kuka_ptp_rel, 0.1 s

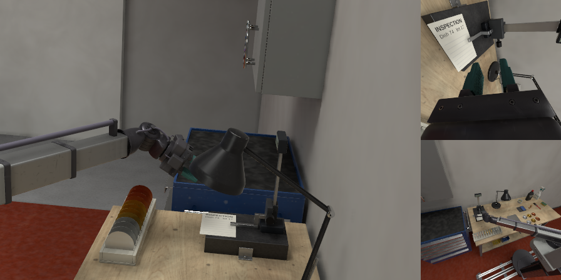R joints -55 165 165 -54 -61 160, 628 594 213, 86 -1 -51, 51 0 86, 32. Torso joints 737. Base. Camera 675 -901 794, -1 95 -30, 100 4 8

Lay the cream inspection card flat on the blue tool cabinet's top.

PTP_REL {A1 0.01, A2 0.0, A3 0.0, A4 0.05, A5 -0.01, A6 -0.04}
SET_torso({t1 -9.6})
